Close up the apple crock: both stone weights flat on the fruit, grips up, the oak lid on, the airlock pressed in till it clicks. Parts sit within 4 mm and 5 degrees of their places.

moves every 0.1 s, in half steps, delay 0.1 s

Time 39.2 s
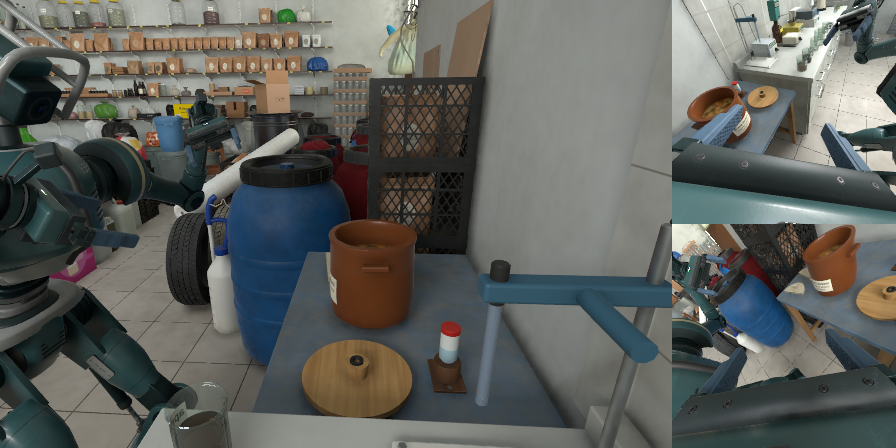C520 R410551398540545580576533444110e369593325 L423541498536541416409533477110e375586562

hold
R500496500 L500496500
R500486500e500486500 L500486500e500486500
R500474500e498474500 L500474500e500474498
R500462500e500462500 L500462500e500462500
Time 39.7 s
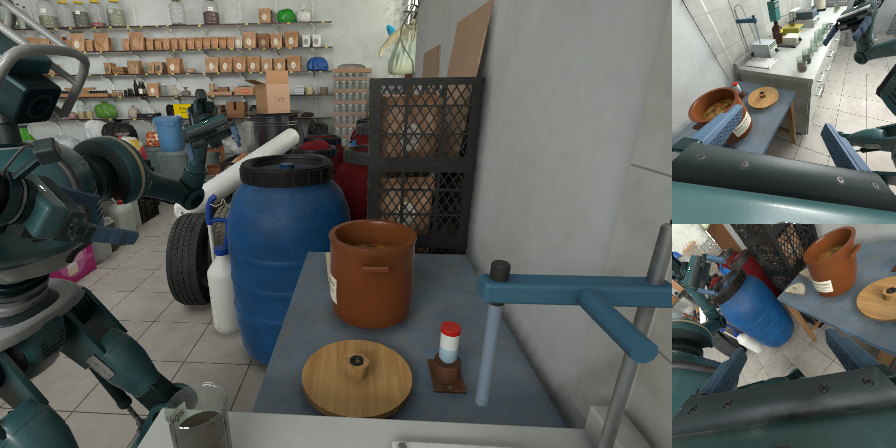C520 R410549398540545580576533444110e370592325 L423538498536541416409533477110e375584562

R500452500e506454498 L500452500e502452504
R500448500e508448498 L500448500e502448504
R500456500e502456500 L500456500e500456502
R500460500e498460500 L500460500e500460500
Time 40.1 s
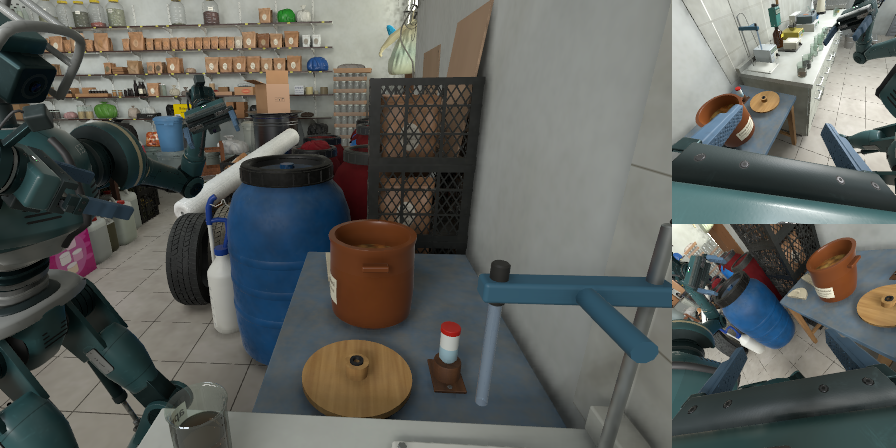C520 R410538398540545580576533444110e371582324 L423528498536541416409533477110e376574563

R500460500e498460500 L500460500e500462498
R500458500e500458500 L500458500e500458500
R500458500e500458500 L500458500e500458500
R500460500e498460500 L500460500e500460500
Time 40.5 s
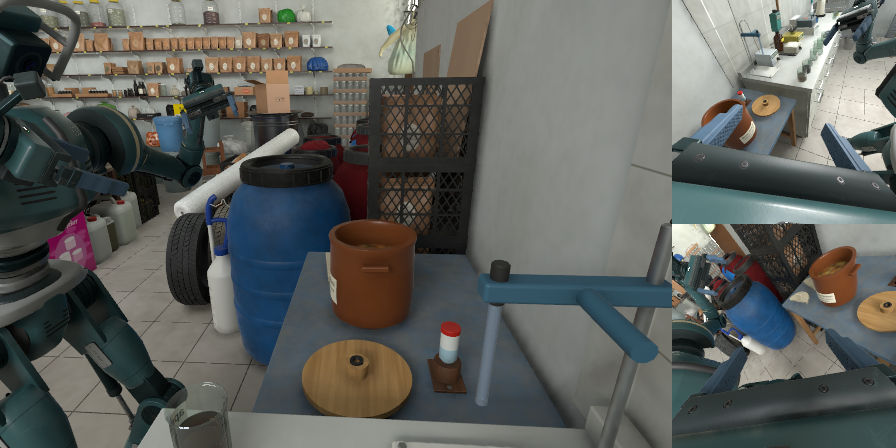C520 R410529398540545580576533444110e371573324 L423519498536541416409533477110e376565563

R500460500e500460500 L500460500e500460500
R500460500e500462500 L500462500e500460500
R500462500e500462500 L500462500e500462500
R500464500e498464500 L500464500e500464500
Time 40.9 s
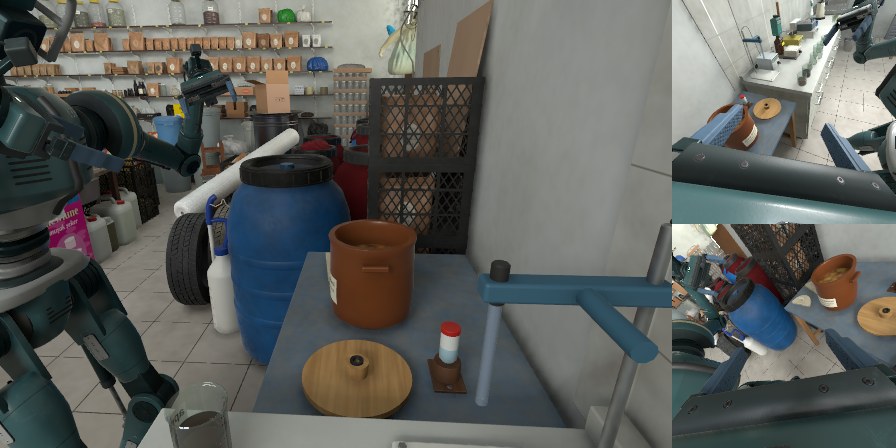C520 R410520398540545580576533444110e371564324 L423510498536541416409533477110e376556563

R500468500e496468502 L500468500e498468498
R500478500e490476504 L500478500e496478494
R500490500 L500490500
hold
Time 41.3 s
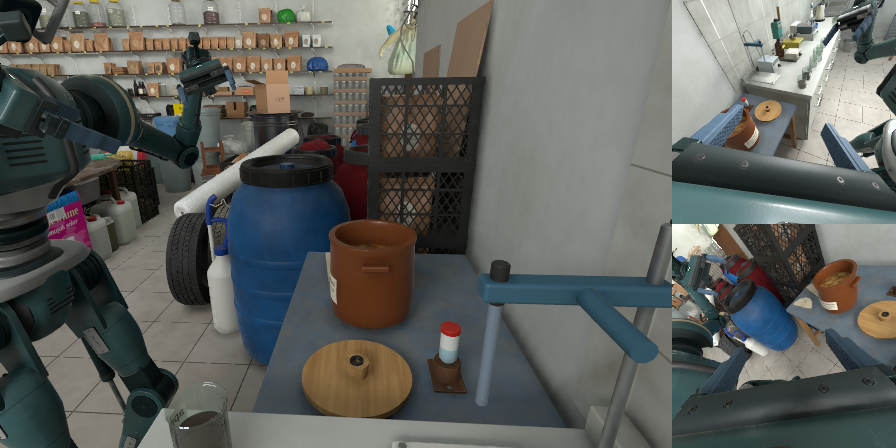C520 R410515398540545580576533444110e370557325 L423504498536541416409533477110e375549562

hold
L500498500
hold
hold
B505503502
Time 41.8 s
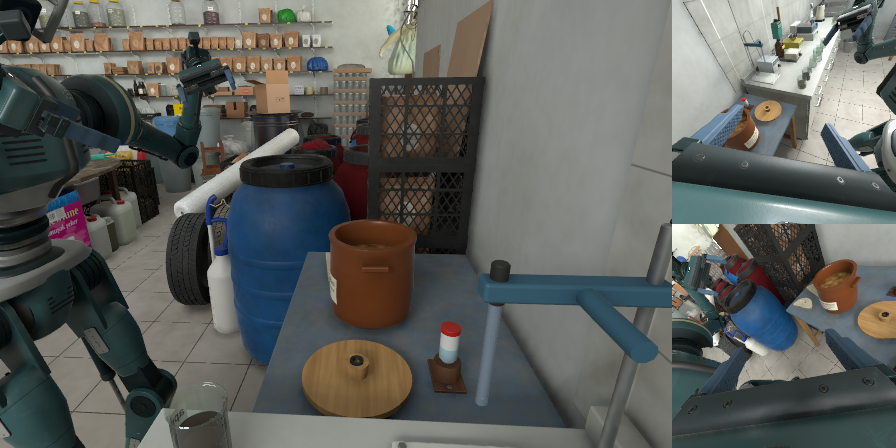C520 R410515398540545580576533444110e369557325 L423504498536541416409533477110e375549562

B515508504
B525513508
B534518511
B543522513
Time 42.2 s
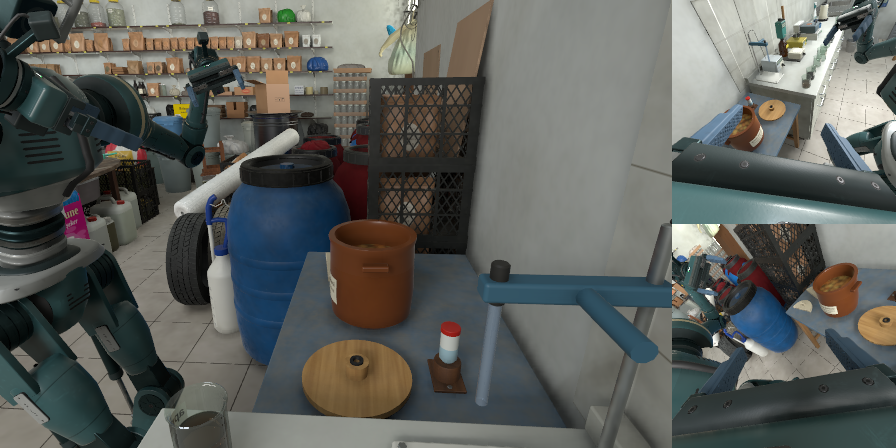C520 R419515402539545581577533445110e377557327 L430504502538541417409533475110e380549564

B550526515
B554528517
B556530518
B558531518
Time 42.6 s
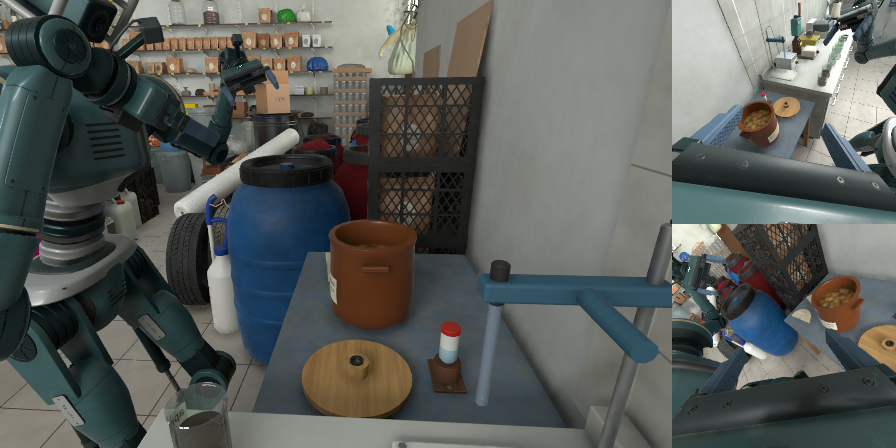C520 R444515413535545582579533449110e404557336 L451504514542541419410533471110e396549574

B557530517
B554528516
B548526515
B541523513
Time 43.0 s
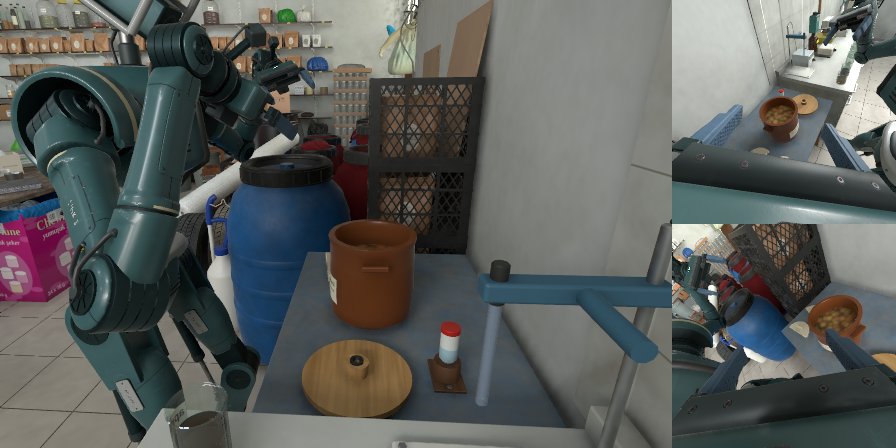C520 R469515426531545584582533452110e436557349 L471505527545541421412533467110e416549586

B534518511
B526513508
B516508505
hold
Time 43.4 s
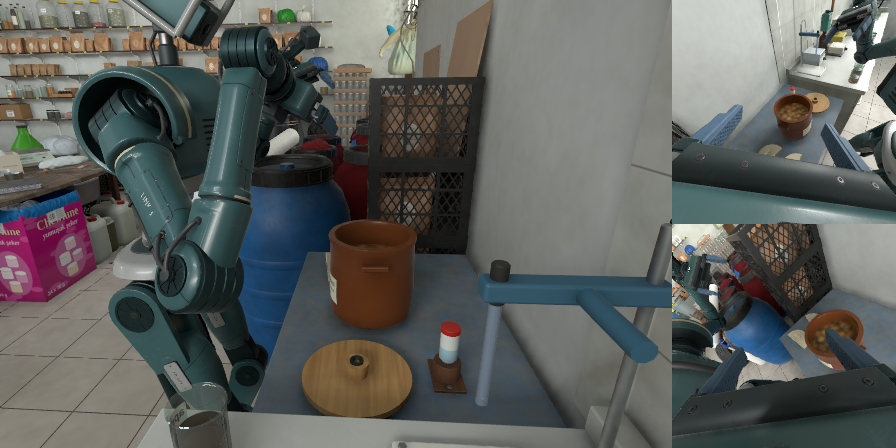C520 R487515437528545585583533455110e456557358 L485505538548541422413533464110e428549594

hold
hold
hold
hold
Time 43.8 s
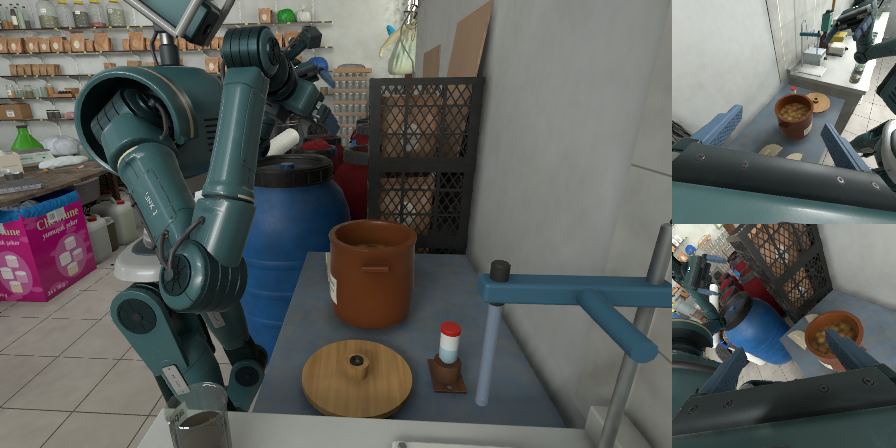C520 R487514437528545585583533455110e458557359 L485504538548541423413533464110e429549594

hold
hold
L510520498504494502500
L522544495506488506494
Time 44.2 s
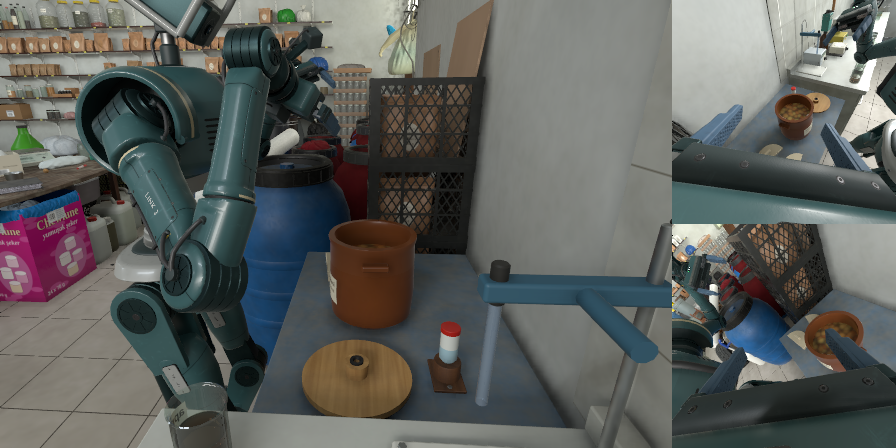C520 R487514437528545585583533455110e458557359 L485505538548542423413533463110e429549594

L534568492511482512500
L542586492513478513493
L546598490515474515500
L546600490515474517496
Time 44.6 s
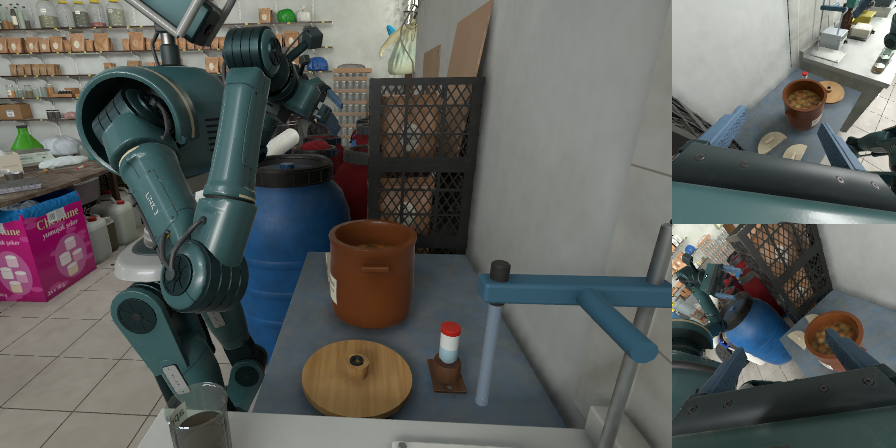C520 R487515437528545585583533455110e458557359 L493521536555552434416529454099e426553593

L544600490513474517500
L544598490513472517496
L544598492511472518500
L544598492511474520496
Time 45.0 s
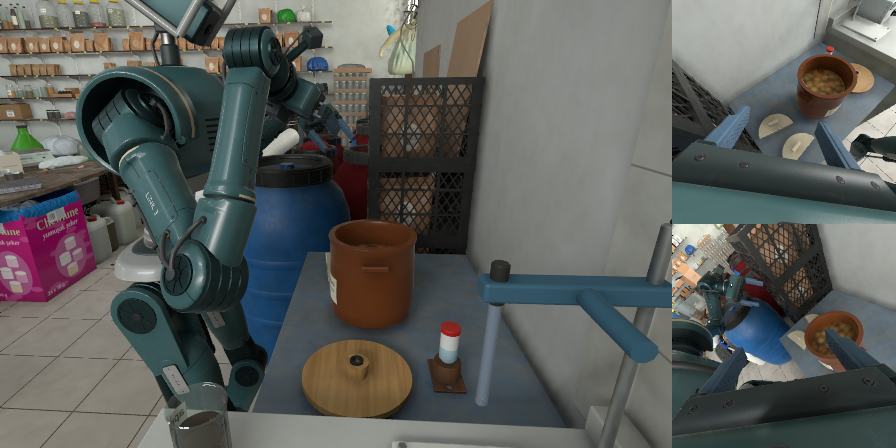C520 R487514437528545585583533455110e458557359 L503542534558565451424524440091e422553593

L544598490509474520500
L544596490507472520495
L544598492505472520500
L544598494505472520496
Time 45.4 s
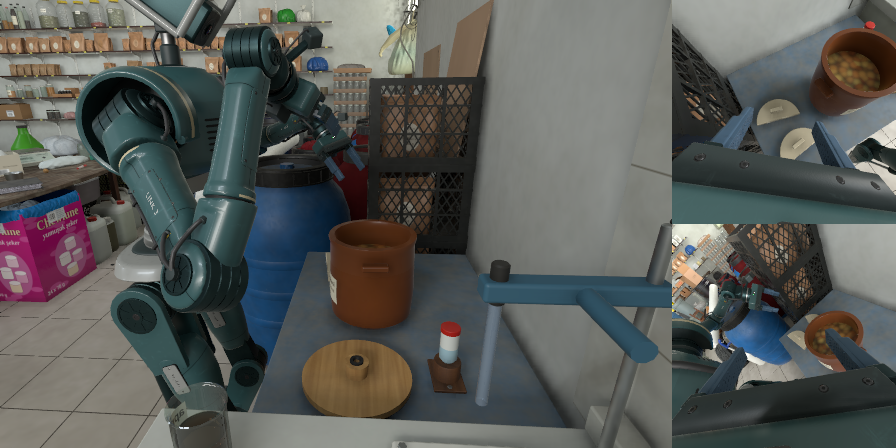C520 R487515437528545585583533455110e458557359 L513564531555576467434517427082e427546596

L544600492505472522500
L541598488503472522496
L541596488503472522500
L541596488501474522496
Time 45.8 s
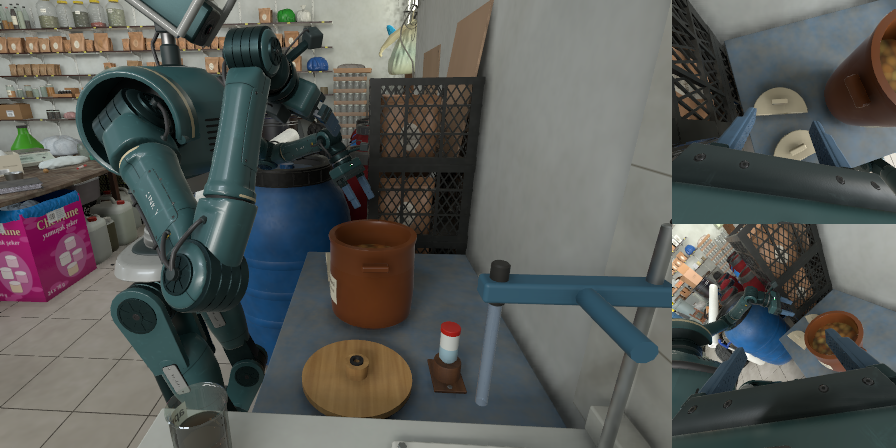C520 R487515437528545585583533455110e458557359 L522586529548586480448509415074e439557588

L539596488499474520500
L536592490499474520500
L528572493499480516500
L518548493498486510500
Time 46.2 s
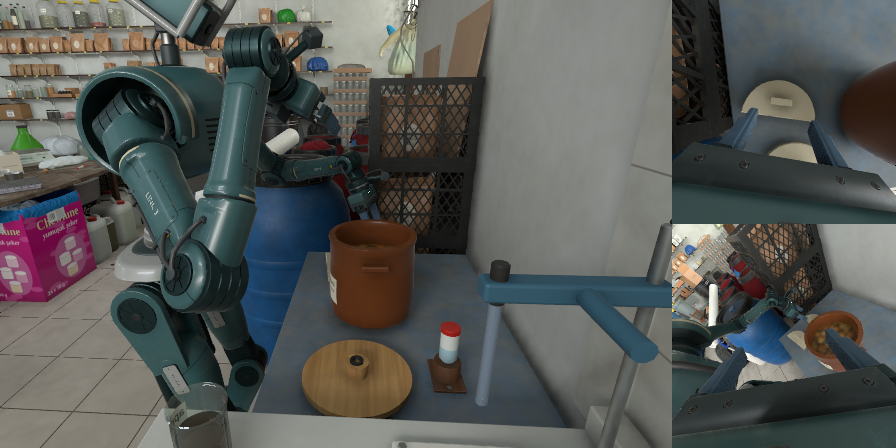C520 R487514437528545585583533455110e458557359 L530604527538592487462502407070e448568576

L508524498
L502506500
hold
hold
L508522500
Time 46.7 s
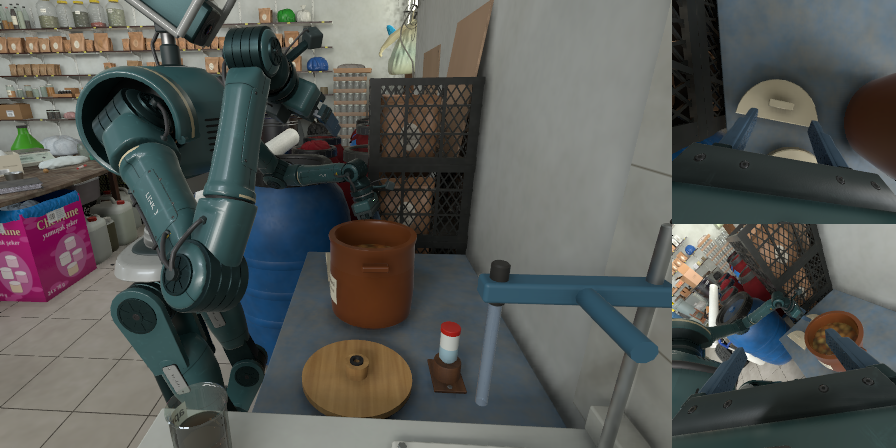C520 R487514437528545585583533455110e458557359 L532610526534593488468500405070e450570572

L516544499
L524564497500498500500
L526570497
L522560495e507518470
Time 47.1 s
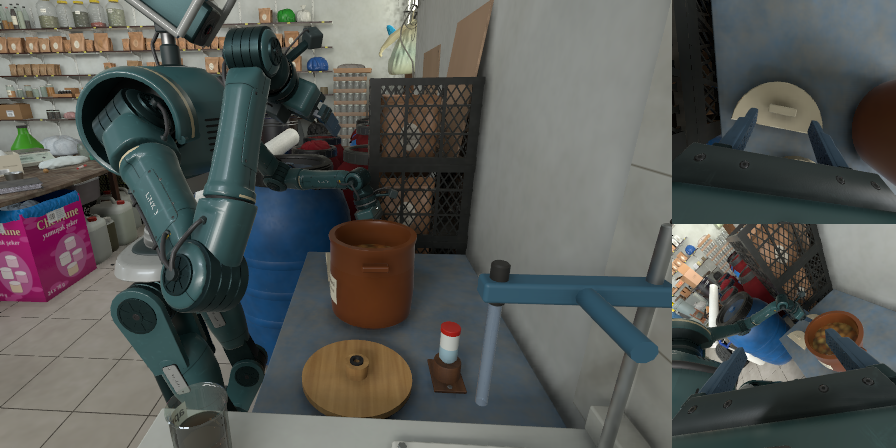C520 R487515437528545585583533455110e458557359 L535619526534593489468500405070e451572569

L516540497
L506520498500500500500
L502506500
hold
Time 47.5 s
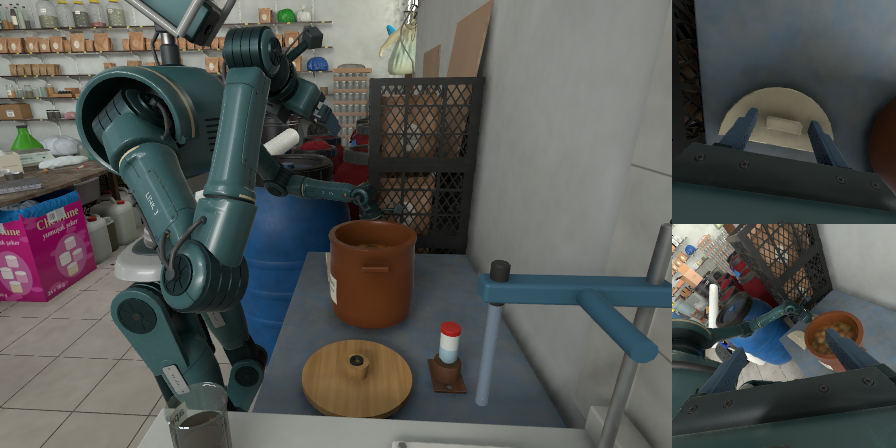C520 R487515437528545585583533455110e458557359 L539628525534593489468500405070e452575564

hold
L500500500500500500460
L500500500500500500460
L500500500500500500460
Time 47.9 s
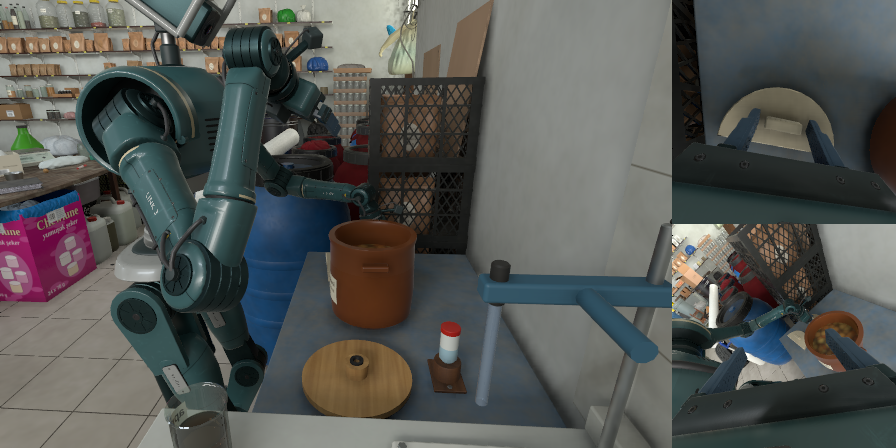C520 R487515437528545585583533455110e458557359 L539628525534593489468500405060e452575564

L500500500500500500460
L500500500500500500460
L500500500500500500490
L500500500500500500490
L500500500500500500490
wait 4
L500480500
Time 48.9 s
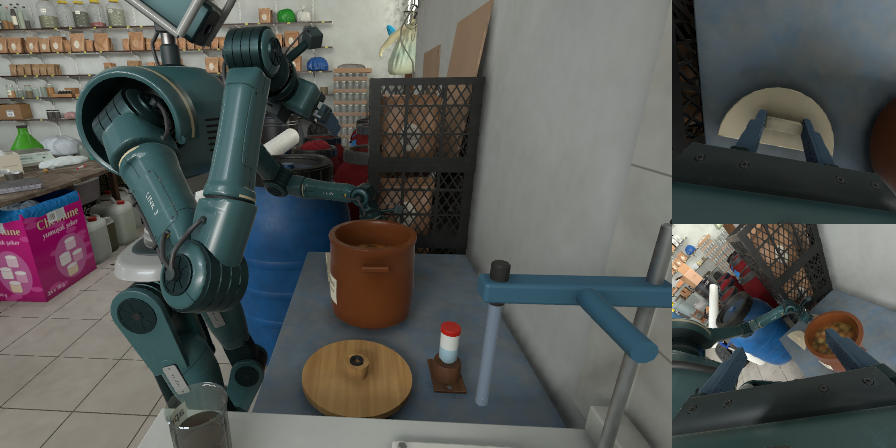C520 R487515437528545585583533455110e458557359 L539629525534593489468500405048e452575564

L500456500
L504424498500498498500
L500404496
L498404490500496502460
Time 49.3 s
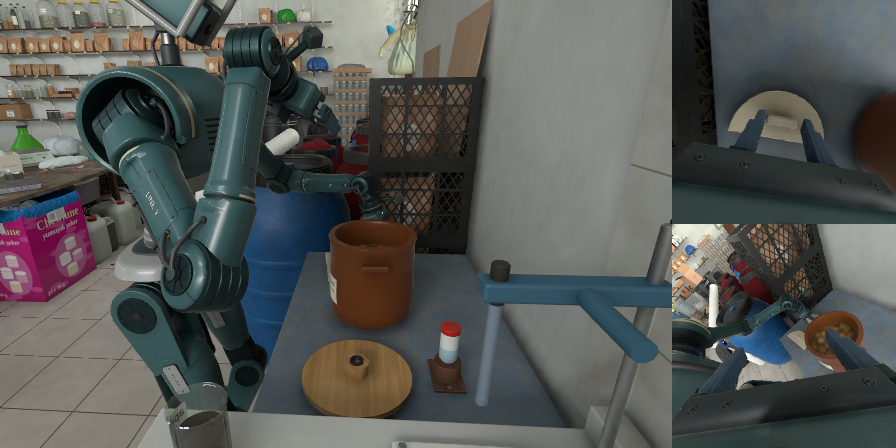C520 R487514437528545585583533455110e458557359 L539617524535593489469500405049e453573566

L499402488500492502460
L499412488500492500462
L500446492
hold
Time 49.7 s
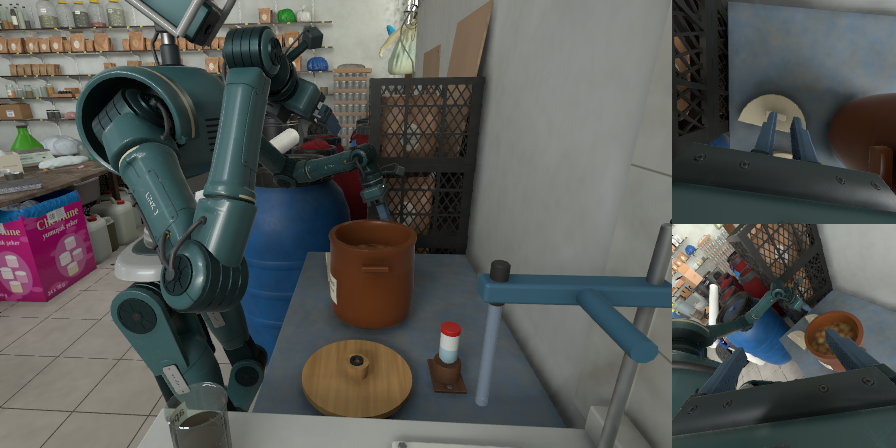C520 R487515437528545585583533455110e458557359 L539597522535593491474500404015e458568568

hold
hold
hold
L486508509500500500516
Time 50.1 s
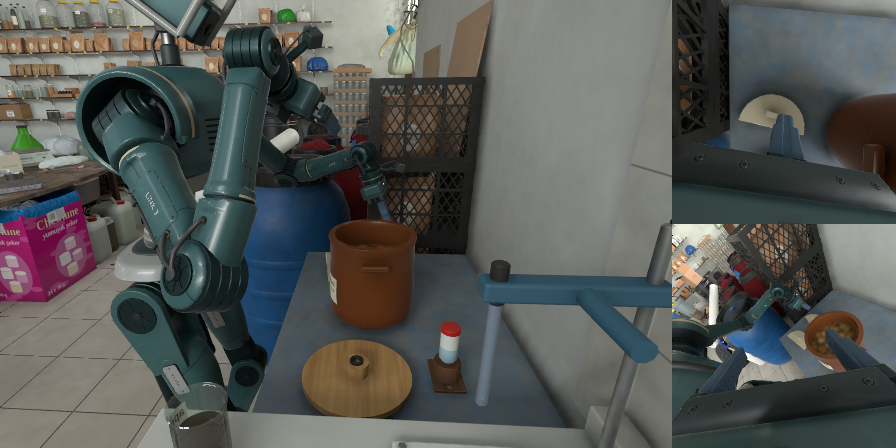C520 R487515437528545585583533455110e458557359 L539597522535593491474500404000e459568567

L473520517500502500540
L465540522500502500540
L467554522500504500540
L483554515500504500540
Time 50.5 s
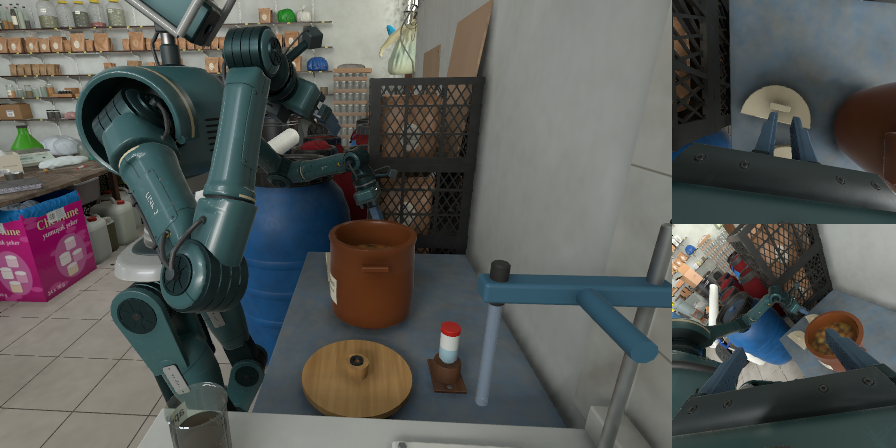C520 R487514437528545585583533455110e458557359 L533603526535593490472500404023e454569571

L500542504500502500540
L504524500500500502532
hold
hold
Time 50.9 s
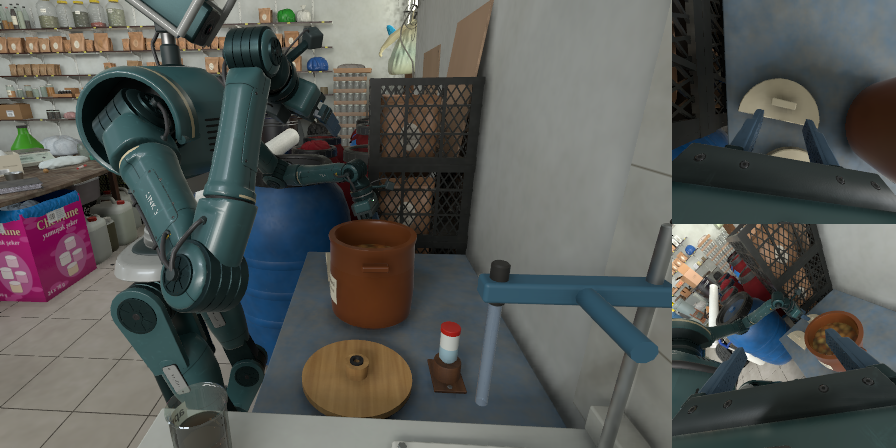C520 R487515437528545585583533455110e458557359 L532611527534593490471500404059e450570572

hold
L508520498
L518544495500502498500
L524564493
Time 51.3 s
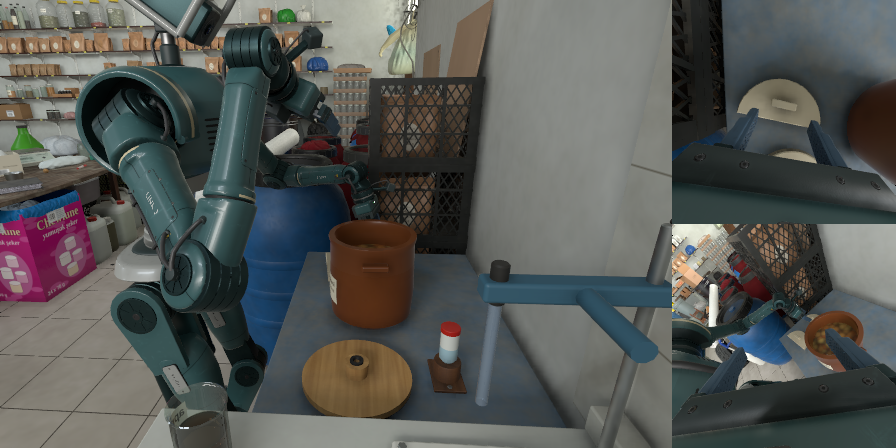C520 R487514437528545585583533455110e458557359 L533613526534593490471500404069e450570571

L526570491
L522558493
L516542495
L508522498
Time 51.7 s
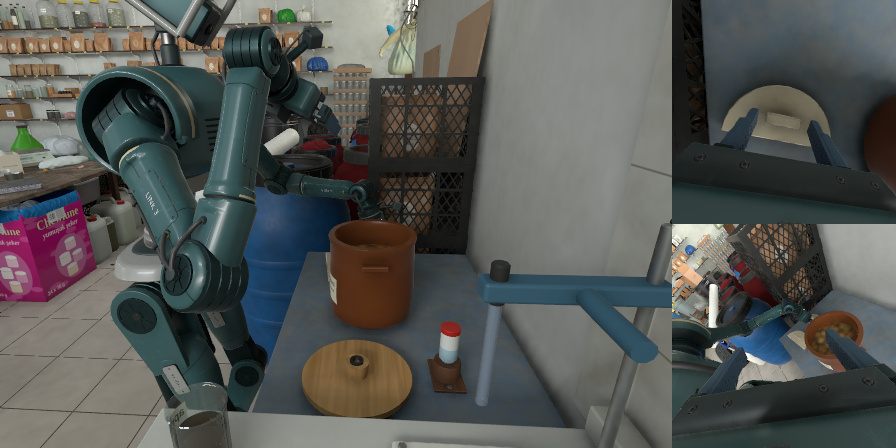C520 R487515437528545585583533455110e458557359 L538627525534593489470500404069e452574566

hold
hold
L500500502500500500460
L500500502500500500460
L500500500500500500460
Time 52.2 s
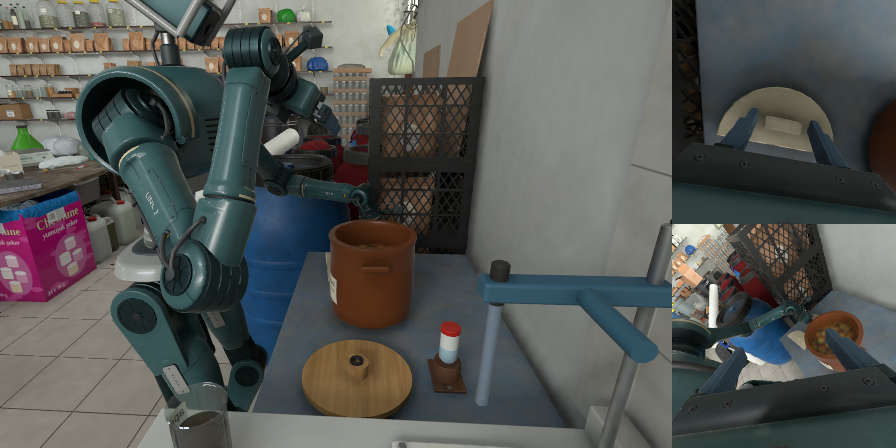C520 R487514437528545585583533455110e458557359 L539629525535593489470500405068e452574565

L500500500500500500460
L500500500500500500460
L500500500500500500490
L500500500500500500490
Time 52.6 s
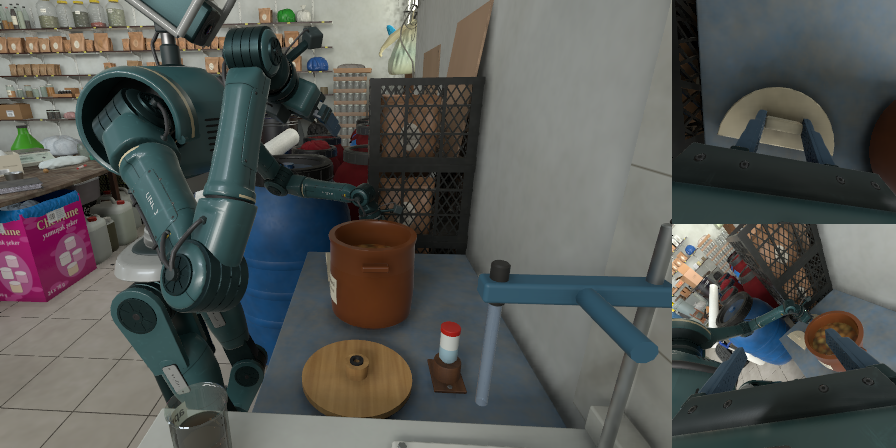C520 R487514437528545585583533455110e458557359 L539629525535593489470500404048e452574565

L500500500500500500490
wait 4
L500480500
L500456500
L504422500
L502400498498498500500e515482511
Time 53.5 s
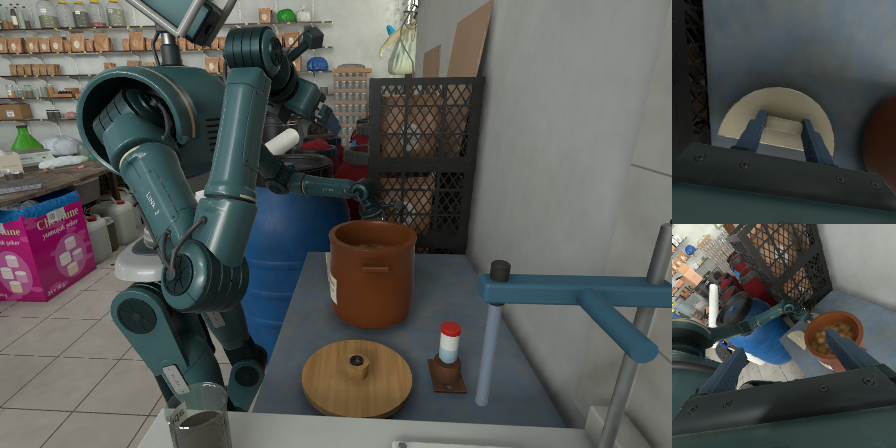C520 R488515437528545585583533455110e458557359 L539623525534593490470500405047e453573566

L502388500500494500500
L500392500500494500500
L502392500500492498500
L502390498500492498500
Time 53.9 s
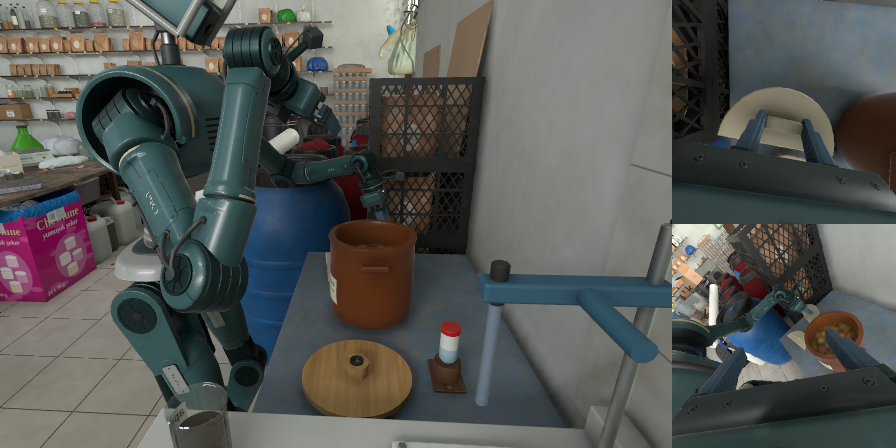C520 R488515437528545585583533455110e458557359 L539603525534594491473500404047e457569568

L500392490500492500500
L499396478498490500500e548460500
L494412452498490498500e552448502
L489428430500490498500e558444493
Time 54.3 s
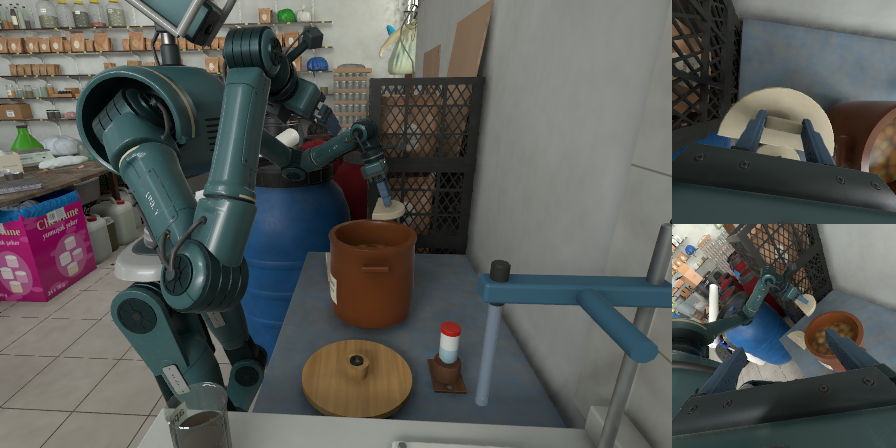C520 R487515437528545585583533455110e458557359 L538579521535593493481500402047e465562569

L484454413500490500500e557450481
L481476403500490500500e555456471
L481490399500492500500e552462459
L481494399498494500500e550468450
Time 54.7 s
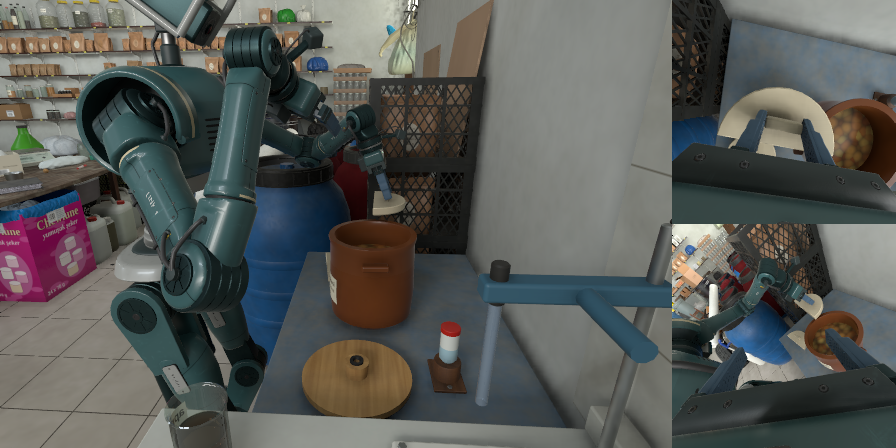C520 R487515437528545585583533455110e458557359 L535571505536593496487500401047e477551565

L481496397498492500500e547472440
L481496399500492500500e545470434
L479496399500494500500e543464430
L482496407500494500500e535470430
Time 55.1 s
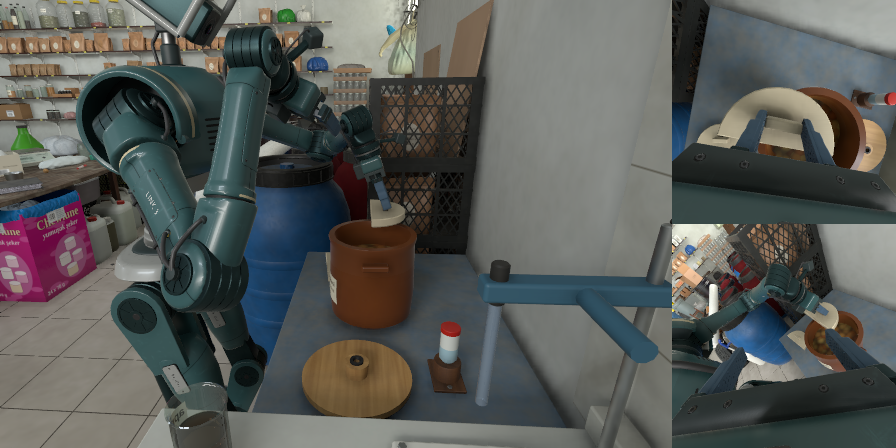C520 R488515437528545585583533455110e458557359 L531571480536593498494500400047e488544551

L486496427498494498500e523482441
L490494450e514484461
L495496476500498500500e507488482
Le504492494
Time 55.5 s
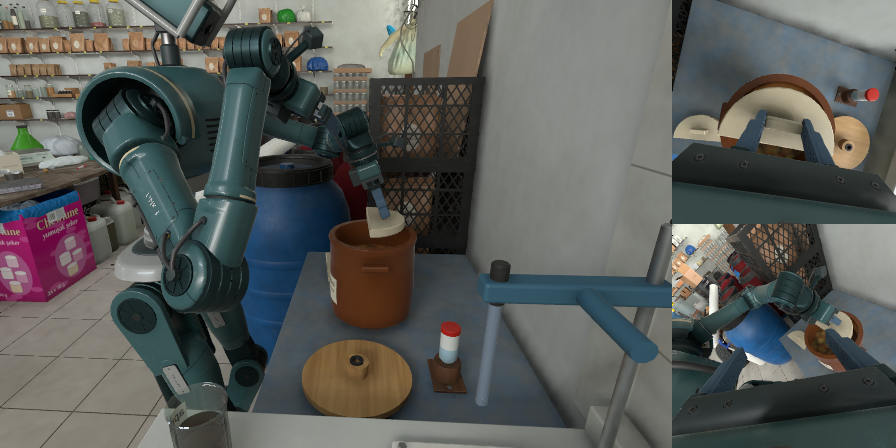C520 R488515437528545585583533455110e458557359 L528571466536593499497500400047e494539539

L498498500
hold
L500496500
L506506502
L510518502
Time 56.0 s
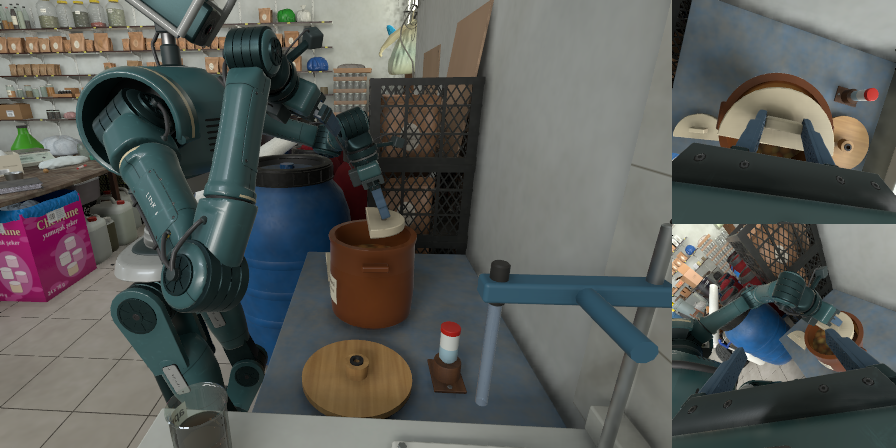C520 R487515437528545585583533455110e458557359 L528571465536593499498500400047e494538538

L510524502
L506524500
L504528500
L504536500
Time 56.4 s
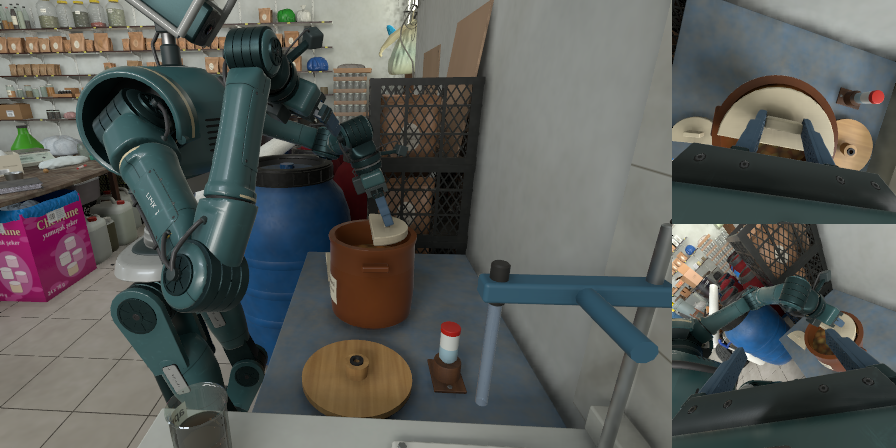C520 R488515437528545585583533455110e458557359 L530575466536593499498500400047e493541538

L504542500
L504542500
L502540502
L500536500
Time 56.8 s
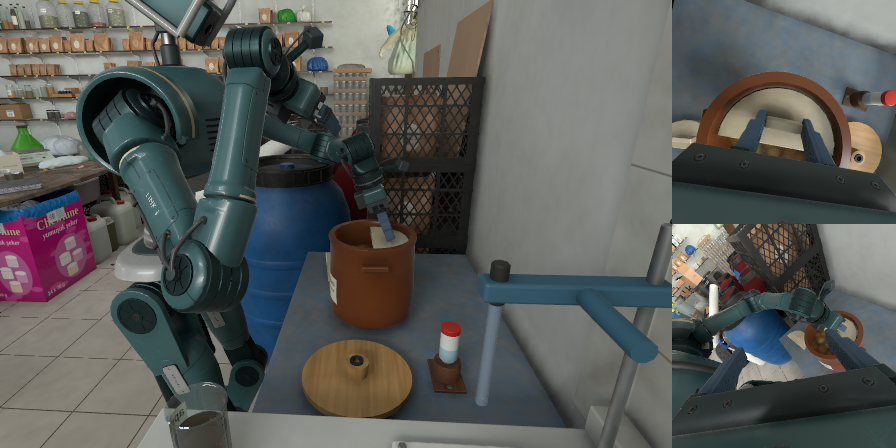C520 R488515437528545585583533455110e458557359 L531585466536593499498500400047e492544538

L498526500
L498516500
L498506500
hold
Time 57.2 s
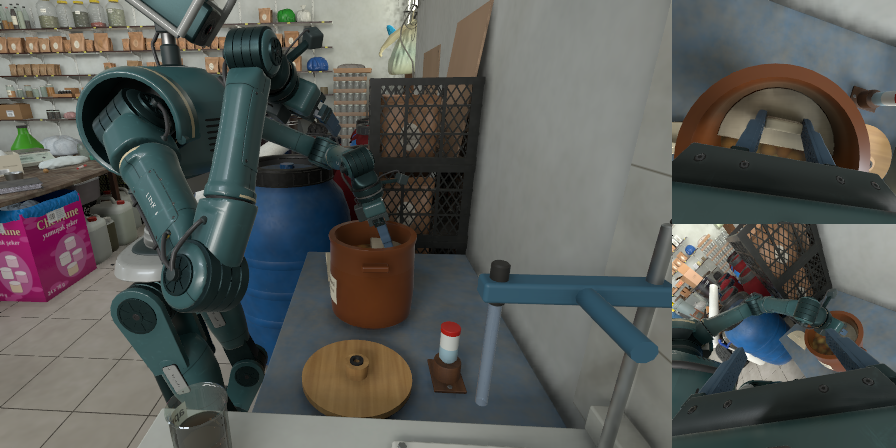C520 R487515437528545585583533455110e458557359 L532592466536593500498500400048e490547538

hold
L500498500500500500500
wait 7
L500496500500500500517
L500500500
hold
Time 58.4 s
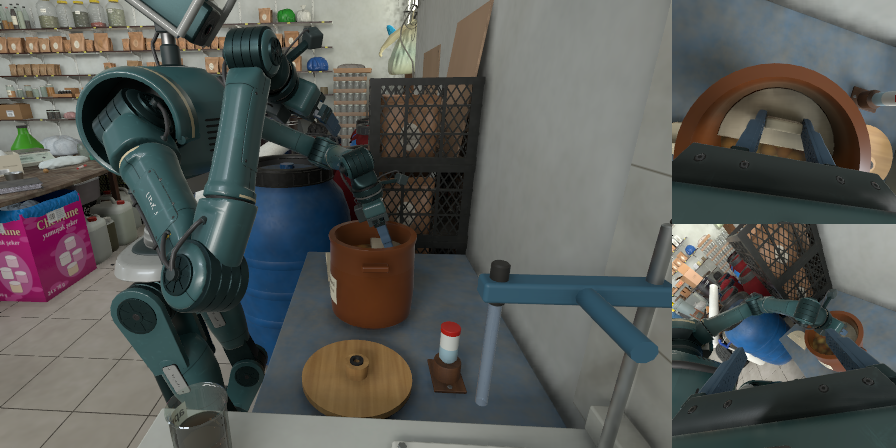C520 R487515437528545585583533455110e458557359 L531592466536593500498501400047e490547538

hold
hold
hold
L500482500498500500500
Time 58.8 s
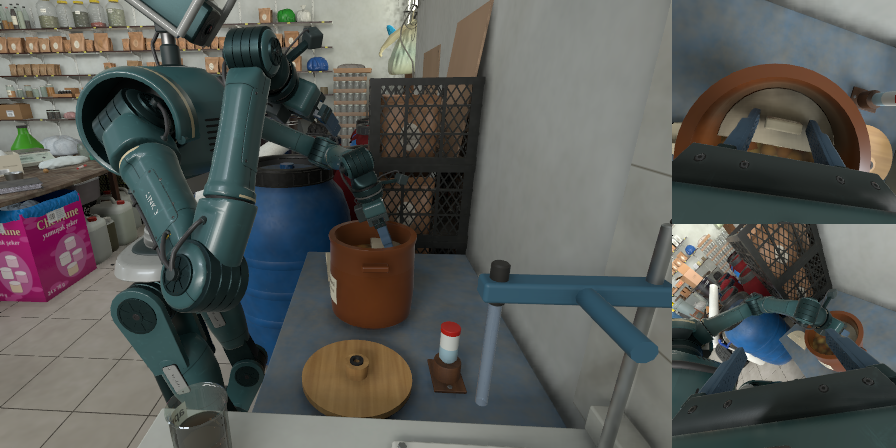C520 R487515437528545585583533455110e458557359 L531592466536593500498501400064e490547538

L498460502
L491438514
L479432531500500502500
L468444552500498502500
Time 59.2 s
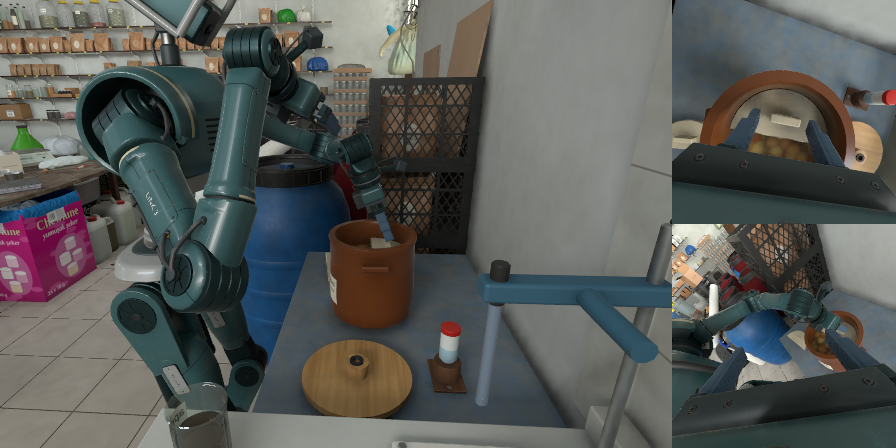C520 R487515437528545585583533455110e458557359 L530584467536593499498500400064e491544540

L457466568
L448482581500496504500
L442492587500496504503
L440502591
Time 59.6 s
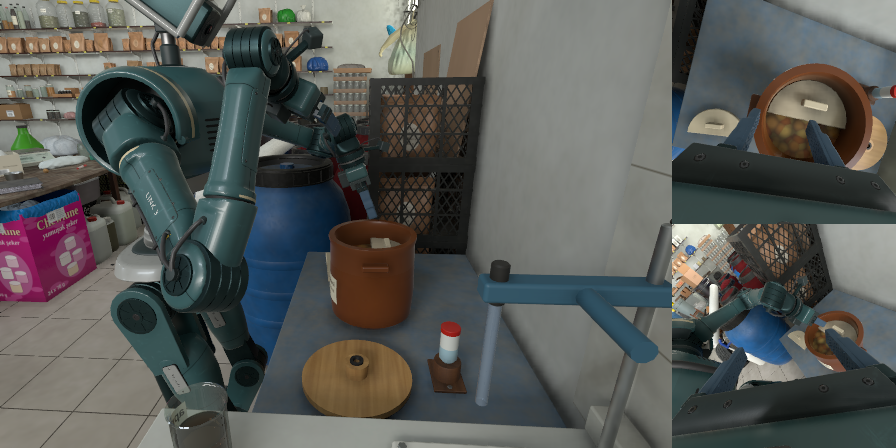C520 R487515437528545585583533455110e458557359 L522575481535593499499499400064e488542553

L442510589502498504500
L442524587502496504500
L444536585500496504500
L448550577
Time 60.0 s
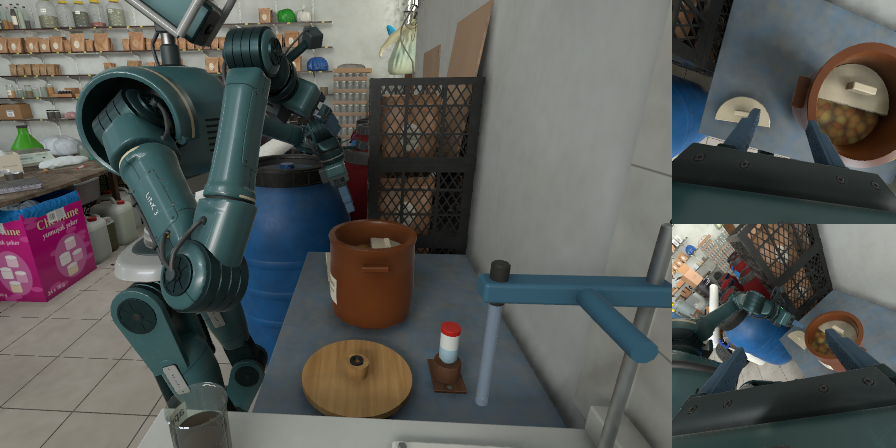C520 R487515437528545585583533455110e458557359 L508578502534594500502500400064e477542572

L451560570500498504500
L457570564
L461580560500496502500
L468586552500496502500
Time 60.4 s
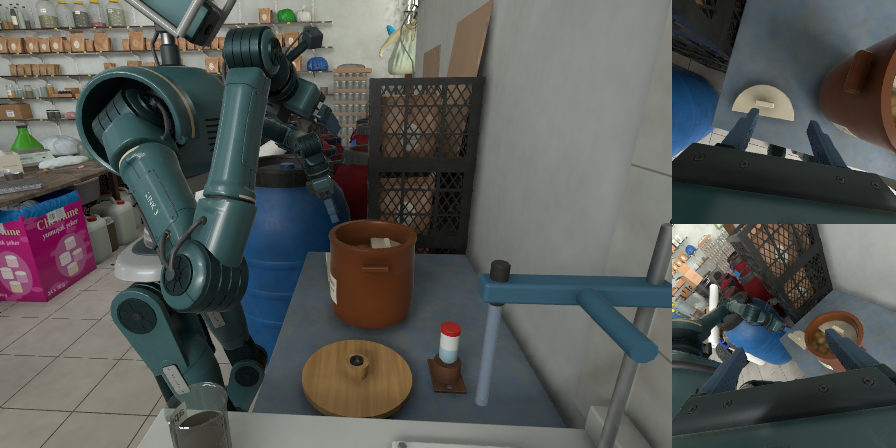C520 R487515437528545585583533455110e458557359 L498592517532595501504499400067e459542587

L480584543
L493570528500498502500
L501550514
L502526504
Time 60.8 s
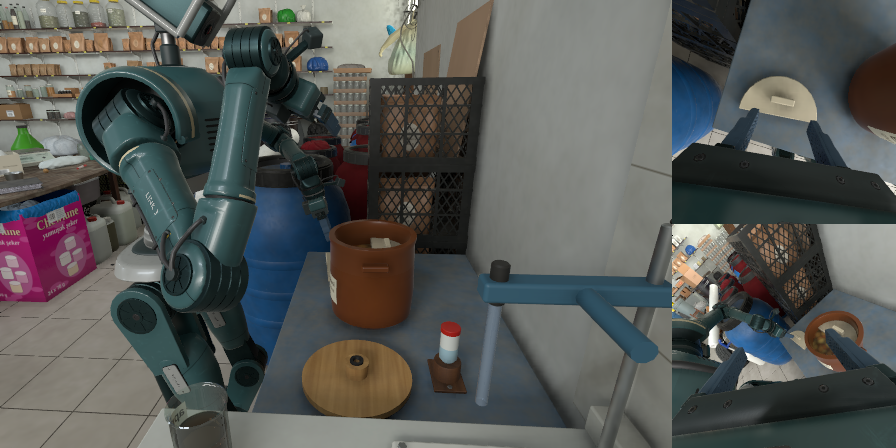C520 R487514437528545585583533455110e458557359 L495609525531595501506499400067e448542593

L502506500
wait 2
L500500500
hold
L504512500
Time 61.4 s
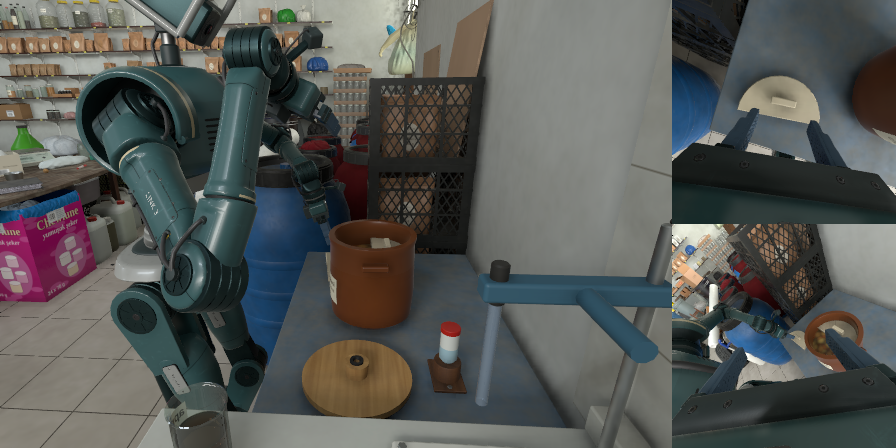C520 R487515437528545585583533455110e458557359 L495611525531595501506499400067e448543592

L514532501e510508492
L522552503
L526566503
L522566503502500500500
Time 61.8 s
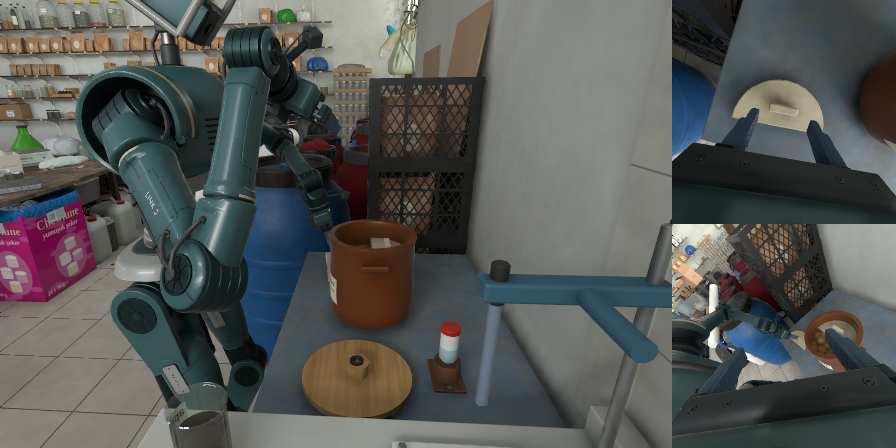C520 R487515437528545585583533455110e458557359 L499619526531595501506499400067e450545591

L518552503
L512532501
hold
hold
